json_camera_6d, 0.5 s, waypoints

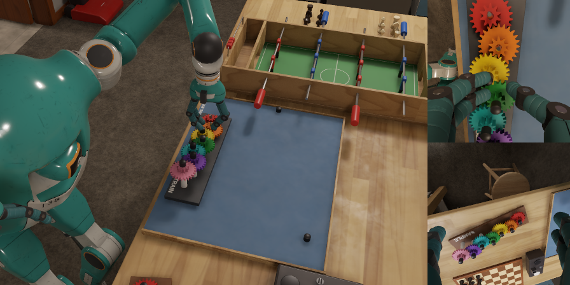R -333 187 814, 26 61 75, 37 -78 51, 126, tips 0 -75 146, 12 74 147, -12 74 147. L -16 -49 1273, -1 72 70, 96 20 -19, 18, tips 0 18 146, 12 -18 148, -12 -17 147. Base. Camera 952, 0 -72 -70
{"right": {"position": [-0.333, 0.187, 0.814], "rotation": [-0.895, -0.141, 0.424, 0.365, -0.777, 0.513], "gripper": 0.126, "thumb": [0.000, -0.075, 0.146], "index": [0.012, 0.074, 0.147], "middle": [-0.012, 0.074, 0.147]}, "left": {"position": [-0.016, -0.049, 1.273], "rotation": [0.275, -0.668, 0.692, 0.961, 0.197, -0.193], "gripper": 0.018, "thumb": [0.000, 0.018, 0.146], "index": [0.012, -0.018, 0.148], "middle": [-0.012, -0.017, 0.147]}, "base": [0.000, 0.000, 0.000]}

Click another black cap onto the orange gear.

{"right": {"position": [-0.332, 0.188, 0.813], "rotation": [-0.895, -0.150, 0.421, 0.370, -0.776, 0.511], "gripper": 0.126, "thumb": [0.000, -0.075, 0.146], "index": [0.012, 0.074, 0.147], "middle": [-0.012, 0.074, 0.147]}, "left": {"position": [0.034, -0.015, 1.209], "rotation": [0.683, -0.510, 0.523, 0.730, 0.484, -0.482], "gripper": 0.020, "thumb": [0.000, 0.019, 0.146], "index": [0.012, -0.018, 0.147], "middle": [-0.012, -0.018, 0.147]}, "base": [0.000, 0.000, 0.000]}
